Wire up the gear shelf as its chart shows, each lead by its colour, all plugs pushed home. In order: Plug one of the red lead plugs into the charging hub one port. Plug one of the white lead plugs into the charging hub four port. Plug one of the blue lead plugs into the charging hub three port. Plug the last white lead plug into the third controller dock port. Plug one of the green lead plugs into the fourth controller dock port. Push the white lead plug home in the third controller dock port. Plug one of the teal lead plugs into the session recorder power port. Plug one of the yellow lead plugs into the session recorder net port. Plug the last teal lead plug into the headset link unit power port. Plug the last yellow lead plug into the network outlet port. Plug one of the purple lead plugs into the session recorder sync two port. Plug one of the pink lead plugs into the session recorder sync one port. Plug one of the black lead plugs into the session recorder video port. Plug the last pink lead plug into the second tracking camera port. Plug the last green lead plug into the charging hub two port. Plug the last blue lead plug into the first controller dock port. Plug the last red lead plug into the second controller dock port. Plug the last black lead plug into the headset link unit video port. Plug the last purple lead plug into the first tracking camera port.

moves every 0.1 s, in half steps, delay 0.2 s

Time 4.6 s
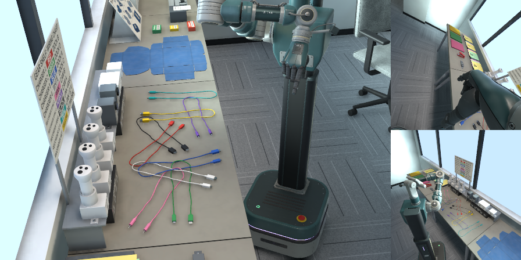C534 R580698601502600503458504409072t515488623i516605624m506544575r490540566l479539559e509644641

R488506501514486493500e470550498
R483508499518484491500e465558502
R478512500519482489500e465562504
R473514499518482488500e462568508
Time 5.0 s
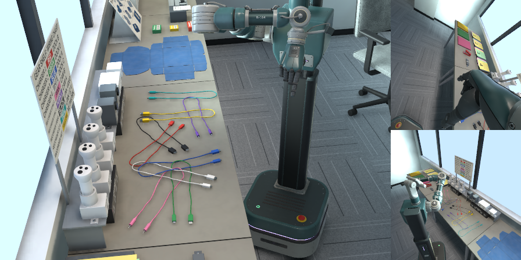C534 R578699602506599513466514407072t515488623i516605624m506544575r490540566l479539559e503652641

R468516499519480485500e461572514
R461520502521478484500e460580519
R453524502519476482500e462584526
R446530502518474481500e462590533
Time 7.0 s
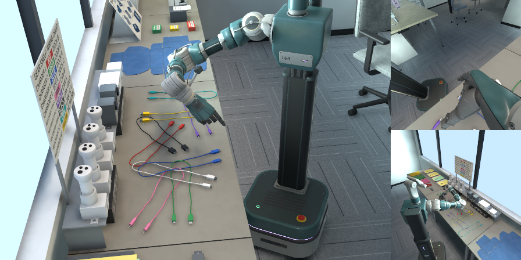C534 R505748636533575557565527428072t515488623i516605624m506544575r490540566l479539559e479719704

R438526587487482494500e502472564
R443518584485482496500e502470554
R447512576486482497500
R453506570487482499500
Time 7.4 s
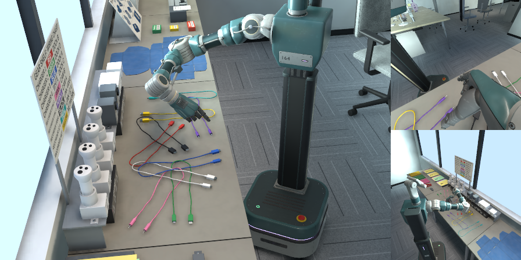C534 R490756654531579553574515434072t515488623i516605624m506544575r490540566l479539559e479715720

R457500562487482499500
R462496554488482501500e501466526
R466494547488484501500e502472521
R470492542488484501500e500474514
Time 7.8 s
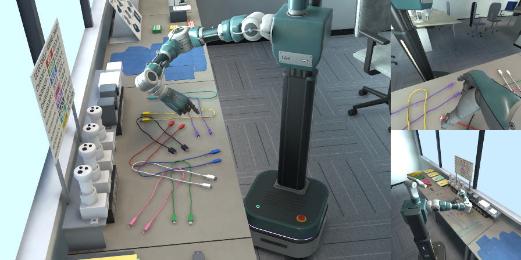C534 R479758669527583548582507443072t515488623i516605624m506544575r490540566l479539559e479706729

R476492536490484499500e498470511
R478492529491486501500e497476507
R482490524494488502500e499480506
R488492518496490501500e499484503
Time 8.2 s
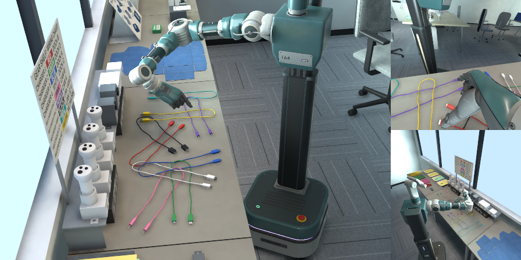C534 R471757678521587544588502453072t515488623i516605624m506544575r490540566l479539559e479699733

R492494513496492501500e498486501
R495494511496494501500e499492503
R498496508e501498502
Re500500500
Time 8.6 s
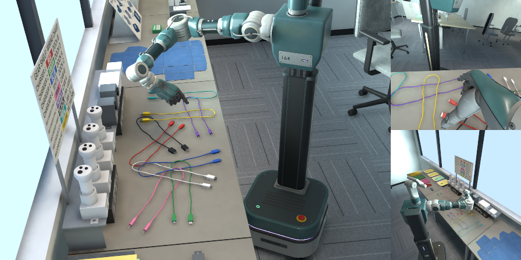C534 R467756682518589541591500460072t515488623i516605624m506544575r490540566l479539559e478695733

R504498502
hold
hold
hold
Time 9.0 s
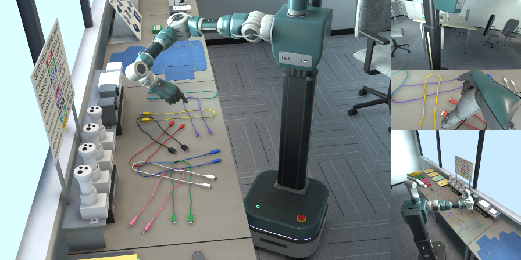C534 R467755682517590540592500461072t515488623i516605624m506544575r490540566l479539559e478694733

hold
R498508501t500504501i500497501
R494516499t500509501i500491501
R492518498t500511501i500489501
R492518498t500513500i500488500
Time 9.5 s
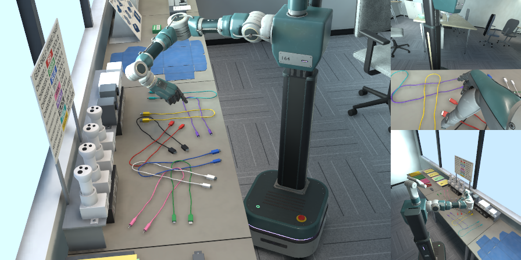C534 R466756682517590541592500461071t515489623i516605624m506544575r490540566l479539559e478695733

R492518498502500499500t500512500i500488500e503532486
R493518497t500513500i500487500e501526483
R492518496t500514500i500487500e499520484
R491518497t500513500i500487500e500520486
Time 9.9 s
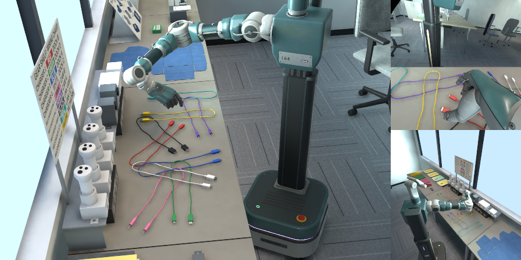C534 R464760682518589541592500461048t515504624i516590625m506544575r490540566l479539559e479702731

R489516498t500511500i500488500e499518484
R491516497t500509500i500496500e499516484
R493518497t500501500i500496500e500518486
R494518499t500502500i499497500e497512485
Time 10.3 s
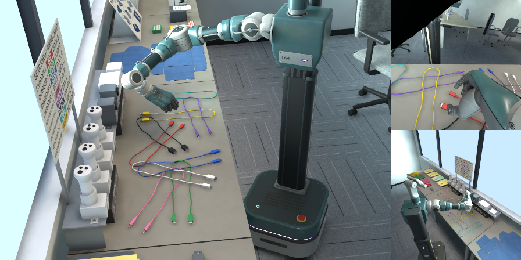C534 R461764681518589541592500461025t515519624i516573625m506544575r490540566l479539559e479706728

R496520501t500504499i500494499m500500499e497510485
R497520499500500500500t502524493i503478493m500500497r500501498l500501498e498510487
R500518500t500503500i500497500m500499500r500501500l500501500e498510487
R502516499t501515496i501486496m500500499r500500498l500500499e498506489
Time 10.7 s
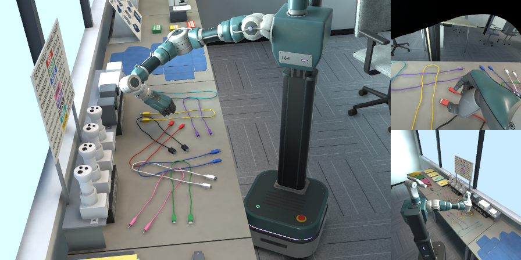C534 R459769680518589541592500461018t515523624i515569625m506544574r490540566l479539559e478708725

R502522499t499488503i498512503m500500502r500500501l500500501
R501526502
R501520502m500500501
R503510501i499505501
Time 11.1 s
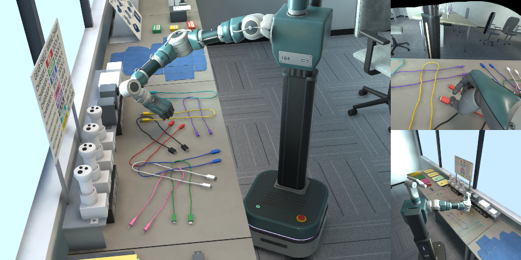C534 R459773680518589542592499461000t516536622i516556622m506543573r490540565l479539558e478710723

hold
hold
hold
hold
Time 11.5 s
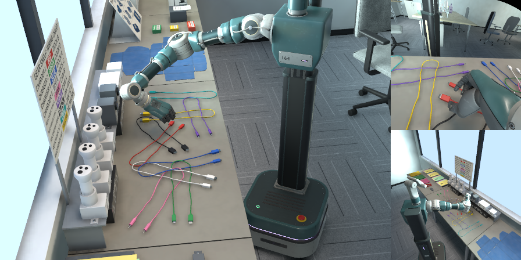C534 R459776680518589541592499461017t515524624i515569625m506543574r490540566l478540559e479711722

hold
hold
R504498502
hold
R506496501
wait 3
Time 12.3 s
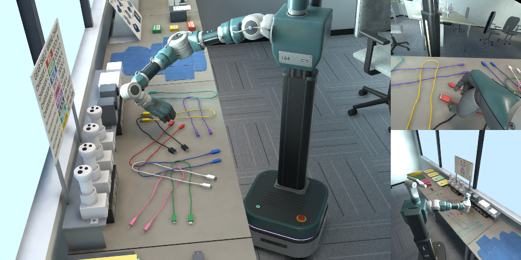C534 R459776680518589541592499461017t515524624i515569625m506543574r490540566l478540559e478711723

R502502503
R504504507
R508506509
R508506509
R506506508
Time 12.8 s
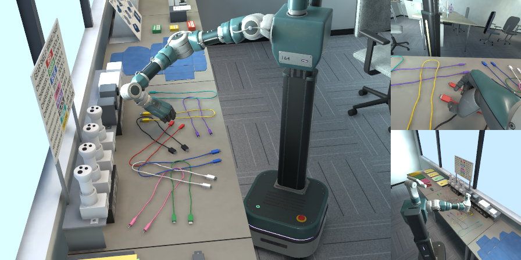C534 R459777681518589541592499461017t515524624i515569625m506543574r490540566l478540559e479711723

R506506508
R508506509
R508506509
R506504508
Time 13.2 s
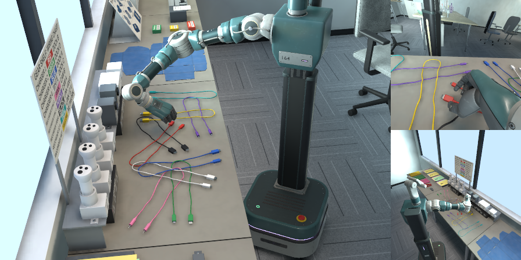C534 R460779682518589541592500461017t515524624i515569625m506543574r490540566l478540559e479710724

R504506507
R504510502
R503512501
R503510501
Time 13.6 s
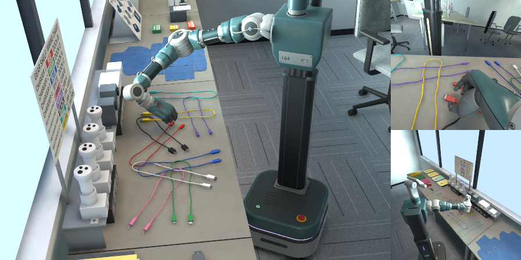C534 R461780684518589541592500461017t515524624i515569625m506543574r490540566l478540559e479710725

R503510501
R503510501
R503510501
R504510502
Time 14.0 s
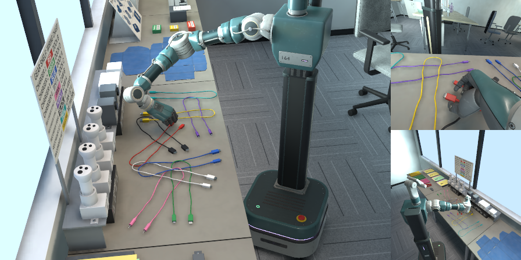C534 R461783683518589541592499461017t515524624i515569625m506543574r490540566l478540559e479712725

R504510502
R503508501
R503504501
hold
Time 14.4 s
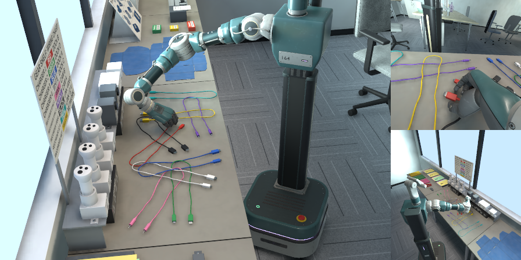C534 R461785684518589542592500461017t515524624i515569625m506543574r490540566l478540559e480713724

hold
R504500502t500502500i500499500
Rt500505500i500496500
R504500502
Rt500504500i500496500
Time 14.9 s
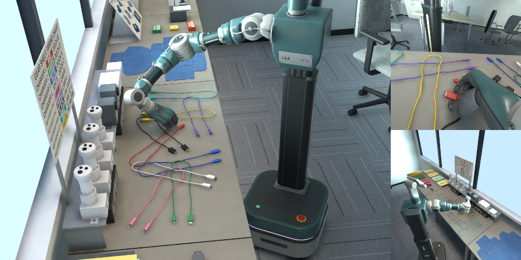C534 R461786684518589541592500461016t515525624i515569625m506543574r490540566l478540559e480714724

Rt500504500i500496500
Ri501496500
Rt500503500i501495500
R503496501t500504500i501495500
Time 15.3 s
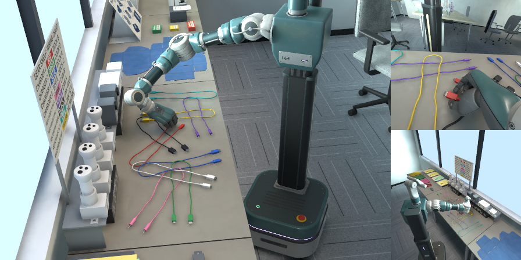C534 R461786684518589541592499461009t515530624i515564625m506543574r490540566l478540559e480714724

R503488501t499500500i500499500
R503474501t500507498i500494498m500500499r500500499
R503450501t501514495i501487495m500500497r500500497l501500498
R503432501t503518493i503483493
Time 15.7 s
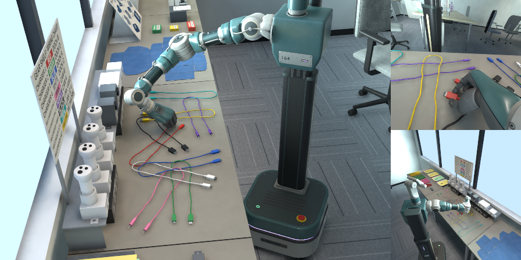C534 R461785684518589541592500461006t515532625i516561626m506543574r490540566l478540559e480713724

R504446502t502517494m500500497r500500497l501500497
R504472502t502518494i503483494m500500497r500500497
Rm500500497l500500498
Rt501511496m500500497r500500497l500500498
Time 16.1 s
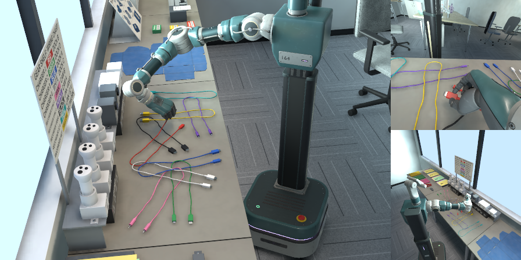C534 R461774684518589541592500461003t515533624i516559625m506543571r490540563l479540557e479706727

Rm500500497r500500497l500501498
Rt500494503i499507503m500500506r500500505l500499505
Rt500497503i499504503
Rt500499502i499502502
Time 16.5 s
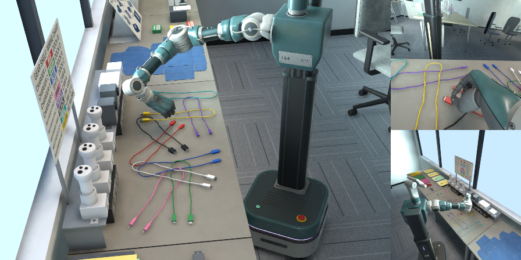C534 R461773684518589541592500461000t515541622i517551623m506544567r490540560l479540554e478706727

Rt500504501i500497501
R508486487t500493500i499507500
R518464462t500486500i499513500
R522448440i499514499
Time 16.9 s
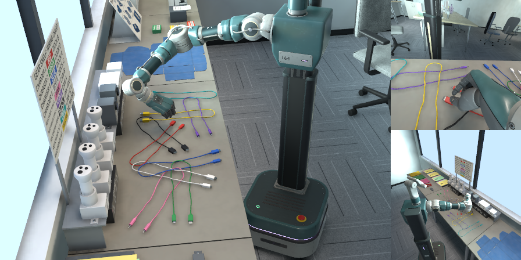C534 R461773684518589541592499461000t515539624i516555626m506544574r490540566l479539560e478706727

R519444427501498502500t500491500e493518461
R513450426e489510452
R508456432500500500500e487504448
R503462443e489502452
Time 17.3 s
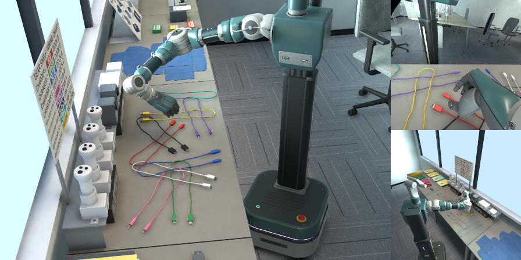C534 R464764672517589542592500461015t515526624i515568625m506544574r490540566l479539560e477708723

R501468451e491500453
R500478464e494498466
R503490483
hold
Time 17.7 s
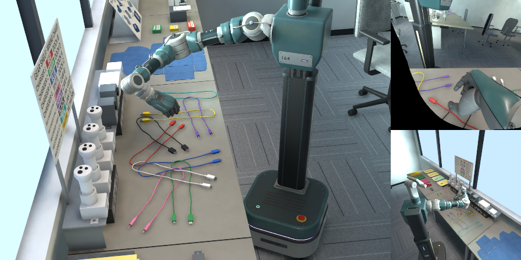C534 R465756659517589542592500461017t515525625i515569625m506544574r490540566l479539560e475708713

hold
hold
hold
B499500500
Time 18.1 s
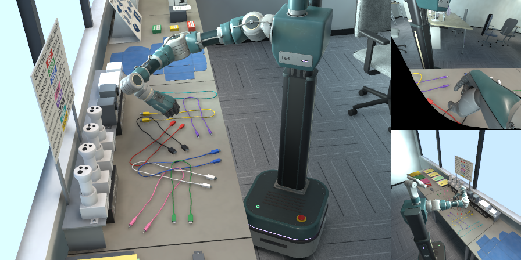C534 R465755657517589542592500461017t515525625i515569625m506544574r490540566l479539560e475707711

B493496500
B482490500
B469483499
B458477498
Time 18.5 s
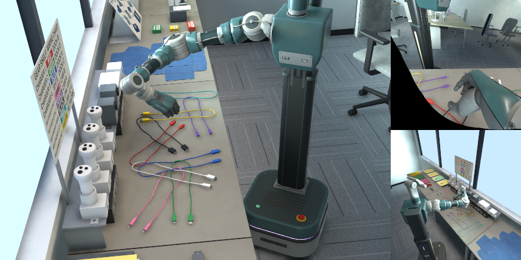C534 R465755658517589542592500461017t515525625i515569625m506544574r490540566l479539560e475708712

B450472498
B446470499
B447471499
B452474499
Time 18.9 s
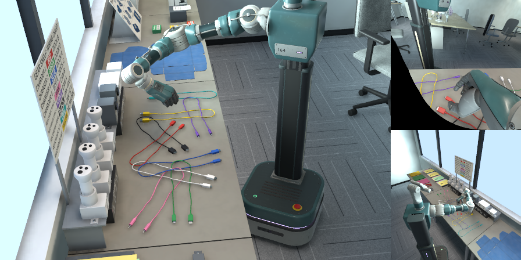C534 R463755681518589542592500461017t515525625i515569625m506544574r490540566l479539560e474707732

B459477499
B468482499
B480489499
hold
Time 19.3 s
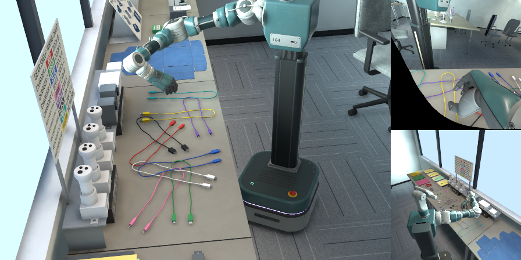C534 R462755704518589542592500461017t515525625i515569625m506544574r490540566l479539560e473708756

hold
R501500494
hold
hold
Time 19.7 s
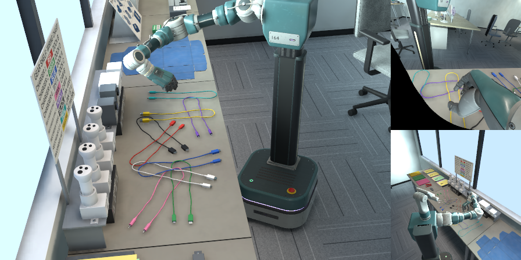C534 R462755707518589542592500461017t515525625i515569625m506544574r490540566l479539560e472708762

hold
hold
hold
hold
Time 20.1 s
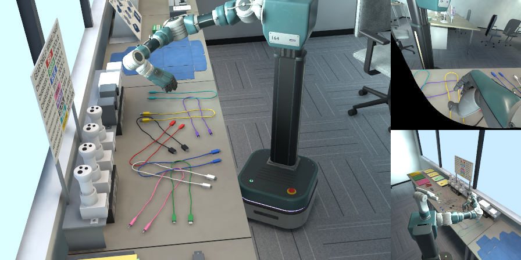C534 R462755708518589542592500461017t515525625i515569625m506544574r490540566l479539560e472707761

R502518470e497510463
R498538436e498516429
R495552407e502524395
R493560399e513530376
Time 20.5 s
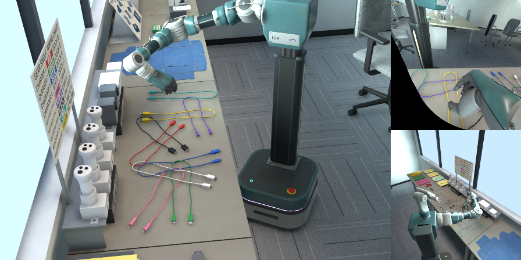C534 R462758703518589542592500460017t515525625i515569625m506544574r490540566l479539560e472708759

R492566412
R494566437
R498554468
R501538490
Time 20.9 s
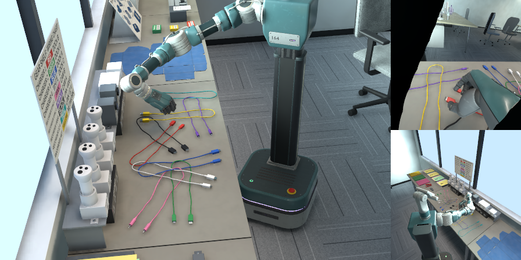C534 R460771684518589542592500461017t515525625i515569625m506544574r490540566l479539560e475714735

R501522502
R504510502
hold
hold
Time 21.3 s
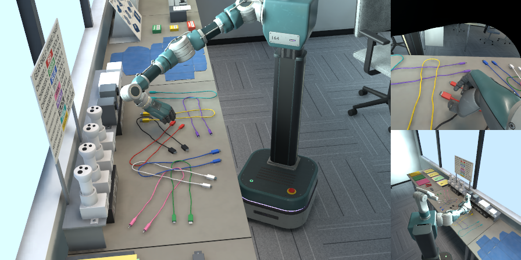C534 R459779681518589542592500461017t515525625i515569625m506544574r490540566l479539560e478717725

R503498501
hold
hold
R513508508500504500500
R522516514500508500500
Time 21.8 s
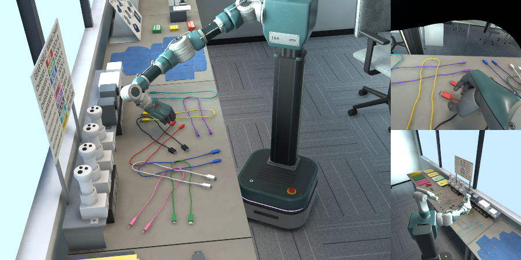C534 R459779681518589542592500461017t515525625i515569625m506544574r490540566l479539560e479717725

R520524516
R512528511
R507524507
R505516504
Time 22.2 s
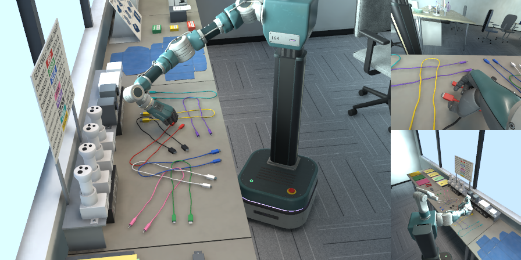C534 R461782683519589541590500457017t515525625i515569625m506544574r490540566l479539560e478719730

R504508502
R504502502
hold
hold
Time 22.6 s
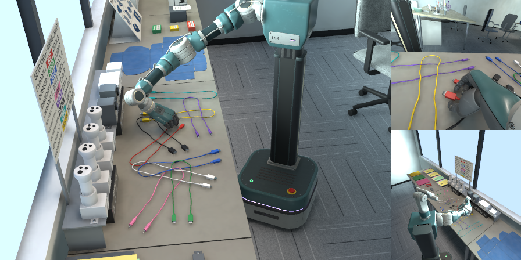C534 R462787683519589541590500457017t515525625i515569625m506544574r490540566l479539560e479721729

R503500501
R503504501
hold
hold
R504502502t499504500i500498500
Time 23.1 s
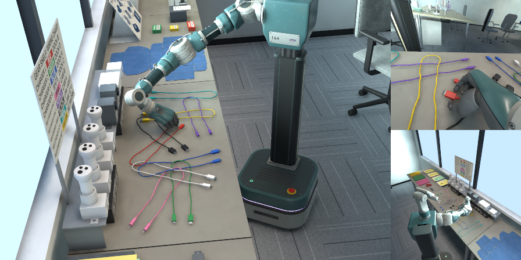C534 R462787683519589541590500457016t516525625i515569625m506544574r490540566l479539560e479721729

R503500501t499506500i500496500
hold
Rt499506500i500496500
Rt498505499i500496500
Rt498506499i500496500
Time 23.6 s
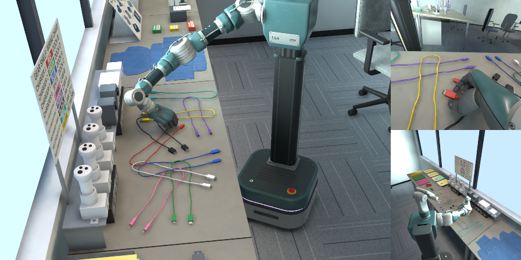C534 R461787683519589541590500457012t517528625i515566625m507544574r490540566l479539560e479721728

Rt498506499i500495500
R504498502t499504500i500495500
R504490502t500503499i501495499
R504476502t501510497i502489496m500500497r500500498l501501498
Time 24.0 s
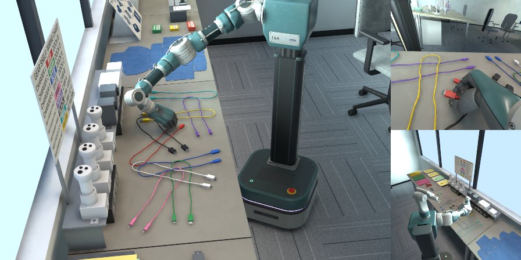C534 R462787683519589541591500457005t516533624i515562626m507544574r490540566l479539560e479721728

R504450502t501513495i502487495r500500497
R504432502t501508497i501494497m500500497l501500497
R504446502i501494498m500500497r500500497l501500497
R503472501m500500497r500500497
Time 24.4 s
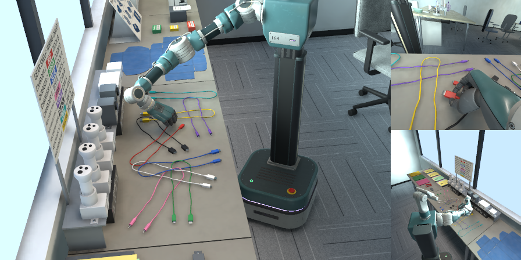C534 R462782683519589541591500458004t516533624i516560625m507544572r490540564l479539558e478719731

R503490501t501507498m500500497r500500497l500500498
Rm500500497r500500497l500500498
R504498502
Rm500500497r500501497l500501498
